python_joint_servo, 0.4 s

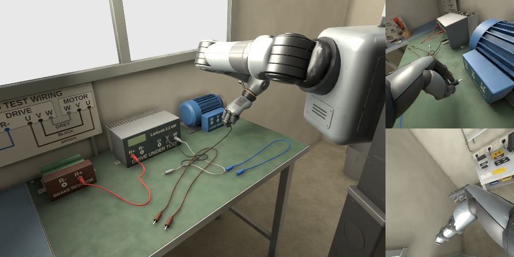R joints 6 86 51 121 -99 92 -56, 450 -306 566, 76 52 -39, 42 -85 -32, 96, tips 17 -13 122, 29 106 123, 6 107 125, -18 107 121. L joints 74 46 -91 80 -110 101 0, 534 229 58, 26 15 -95, 54 -84 1, 7, tips 17 -36 122, 25 -60 124, 6 -59 123, -14 -42 56. Torso joints 674. Base. Camera -474 518 566, 88 -11 -46, -14 -99 -3
right.servo_j([0.101, 1.510, 0.892, 2.118, -1.734, 1.602, -0.979])
right.gripper.move(0.096)
right.move_thumb(0.017, -0.013, 0.122)
right.move_index(0.029, 0.106, 0.123)
right.move_middle(0.006, 0.107, 0.125)
right.move_ring(-0.018, 0.107, 0.121)
left.servo_j([1.300, 0.806, -1.584, 1.394, -1.922, 1.765, -0.005])
left.gripper.move(0.007)
left.move_thumb(0.017, -0.036, 0.122)
left.move_index(0.025, -0.060, 0.124)
left.move_middle(0.006, -0.059, 0.123)
left.move_ring(-0.014, -0.042, 0.056)
torso.move(0.674)
base.move(0.000, 0.000, 0.000)

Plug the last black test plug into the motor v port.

left.servo_j([1.288, 0.790, -1.561, 1.257, -1.865, 1.751, -0.161])
left.gripper.move(0.000)
left.move_thumb(0.018, -0.043, 0.120)
left.move_index(0.025, -0.056, 0.123)
left.move_middle(0.006, -0.054, 0.121)
left.move_ring(-0.013, -0.043, 0.056)
